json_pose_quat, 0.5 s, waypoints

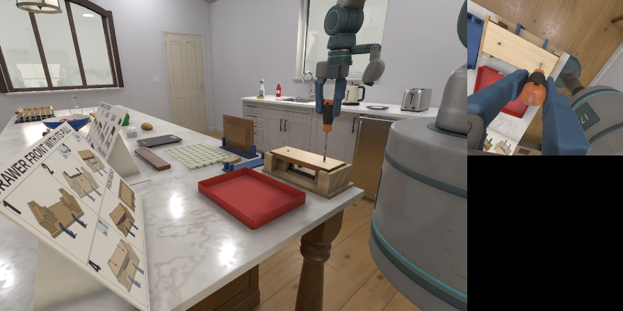R 385 -135 254, -1 -1 -100, -99 -16 1, 31. Base. Camera -5 560 374, 75 -58 -33, -62 -78 -2
{"arm": {"position": [0.385, -0.135, 0.254], "rotation": [0.005, 0.760, -0.650, -0.001], "gripper": 0.031}, "base": [0.000, 0.000, 0.000]}

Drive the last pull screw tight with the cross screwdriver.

{"arm": {"position": [0.395, -0.120, 0.251], "rotation": [0.005, 0.272, -0.962, 0.000], "gripper": 0.000}}
